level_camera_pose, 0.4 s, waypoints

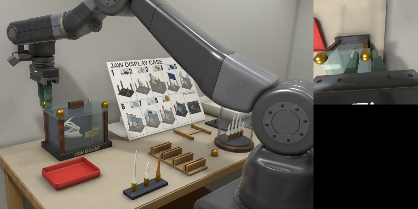R -345 284 960, 1 100 1, -67 0 74, 32. Base. Camera 436, 1 27 96, 100 -4 0
R414571490501600501433500574032 B500500500

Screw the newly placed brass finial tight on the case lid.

R414571490501600501417500555018
